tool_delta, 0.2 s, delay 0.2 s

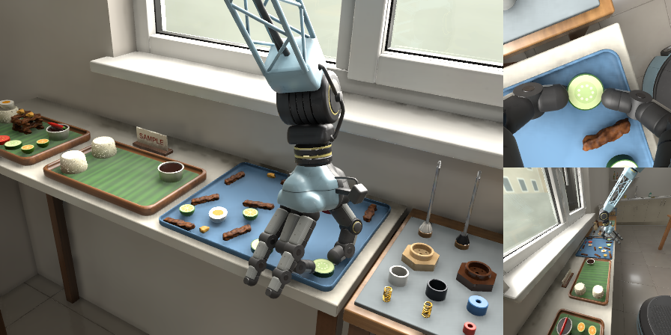R 123 525 673, 11 95 -28, -83 -7 -55, 32, tips 0 -31 158, 30 118 163, 0 25 159, -30 118 162. Camera 1336, 1 45 89, 100 -2 0

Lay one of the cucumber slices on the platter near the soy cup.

R501500496500500500496t500502499i500498501m500497499r500497502
